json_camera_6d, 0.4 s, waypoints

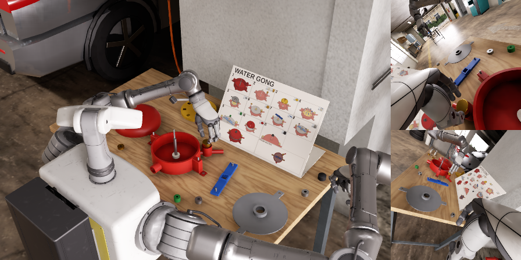R 446 207 1485, 3 78 62, -42 -55 72, 24, tips 15 23 122, 17 78 124, 7 47 80, -11 44 72. L 44 27 1880, 3 78 62, -69 -43 58, 31, tips 15 -27 134, 26 -73 135, 6 -74 135, -11 -44 71. Base. Camera 1273, -3 -78 -62
{"right": {"position": [0.446, 0.207, 1.485], "rotation": [-0.905, 0.286, -0.315, -0.424, -0.554, 0.716], "gripper": 0.024, "thumb": [0.015, 0.023, 0.122], "index": [0.017, 0.078, 0.124], "middle": [0.007, 0.047, 0.080], "ring": [-0.011, 0.044, 0.072]}, "left": {"position": [0.044, 0.027, 1.880], "rotation": [-0.720, 0.451, -0.528, -0.694, -0.431, 0.578], "gripper": 0.031, "thumb": [0.015, -0.027, 0.134], "index": [0.026, -0.073, 0.135], "middle": [0.006, -0.074, 0.135], "ring": [-0.011, -0.044, 0.071]}, "base": [0.000, 0.000, 0.000]}

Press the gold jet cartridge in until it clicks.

{"right": {"position": [0.447, 0.207, 1.485], "rotation": [-0.905, 0.282, -0.318, -0.424, -0.553, 0.717], "gripper": 0.024, "thumb": [0.015, 0.023, 0.122], "index": [0.017, 0.078, 0.124], "middle": [0.007, 0.047, 0.080], "ring": [-0.011, 0.044, 0.072]}, "left": {"position": [0.044, 0.027, 1.880], "rotation": [-0.720, 0.452, -0.528, -0.694, -0.431, 0.577], "gripper": 0.009, "thumb": [0.016, -0.038, 0.135], "index": [0.026, -0.063, 0.135], "middle": [0.007, -0.063, 0.135], "ring": [-0.011, -0.044, 0.071]}, "base": [0.000, 0.000, 0.000]}
